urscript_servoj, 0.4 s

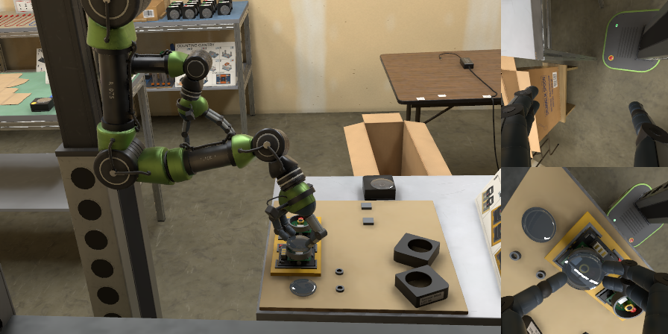R joints 0 -14 117 -25 -71 -139, 423 -264 994, 0 0 -100, -77 64 0, 44, tips 0 -31 129, 12 30 130, -12 30 130. L joints 0 -57 145 0 -108 0, 136 220 1031, 34 0 -94, -94 0 -34, 126, tips 0 75 145, 12 -74 147, -12 -74 147. Torso joints 811. Base. Camera 489 -1396 1762, -13 88 -45, 99 11 -6
servoj([-0.0020, -0.2470, 2.0345, -0.4427, -1.2423, -2.4229]) # right
rq_move(167) # right
set_thumb([0.000, -0.031, 0.129]) # right
set_index([0.012, 0.030, 0.130]) # right
set_middle([-0.012, 0.030, 0.130]) # right
servoj([0.0035, -0.9917, 2.5224, 0.0006, -1.8848, -0.0065]) # left
rq_move(0) # left
set_thumb([0.000, 0.075, 0.145]) # left
set_index([0.012, -0.074, 0.147]) # left
set_middle([-0.012, -0.074, 0.147]) # left
set_torso([0.811])
set_base([0.000, 0.000, 0.0000])

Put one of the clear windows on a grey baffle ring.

servoj([-0.0040, -0.2499, 2.0279, -0.4452, -1.2348, -2.4167]) # right
rq_move(197) # right
set_thumb([0.000, -0.027, 0.129]) # right
set_index([0.012, 0.027, 0.130]) # right
set_middle([-0.012, 0.027, 0.129]) # right
set_base([0.000, 0.000, 0.0001])
